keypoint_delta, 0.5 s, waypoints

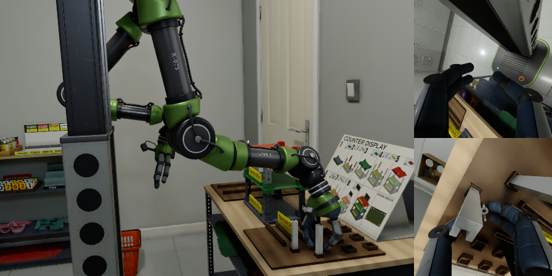R 302 446 950, -6 100 4, -77 -7 63, 19, tips 0 -19 146, 12 18 146, -12 18 146. L -175 311 1186, -9 74 -67, -39 60 70, 32, tips 0 25 145, 12 -24 147, -12 -24 146. Base. Camera 474, 0 14 99, 100 3 0

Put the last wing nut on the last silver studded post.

R499502500492499507509501493t500507500i500495500m500494500 L500500500498503503501497497t500500500i500500499m500500500 B500500500
